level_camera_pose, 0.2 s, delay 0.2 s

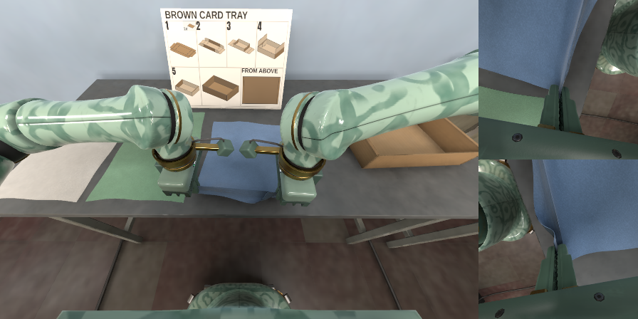R 96 344 150, -1 100 0, 6 0 100, 2. L -108 353 170, 0 100 0, -7 0 -100, 2. Base. Head 0 54. Camera 398, 0 81 58, 100 0 0
R524586287499600500506500600002 L473588293500600500493500400002 B500500500 E500500

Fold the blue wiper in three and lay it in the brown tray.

R524592283499600500506500600000 L473592289500600500493500400000
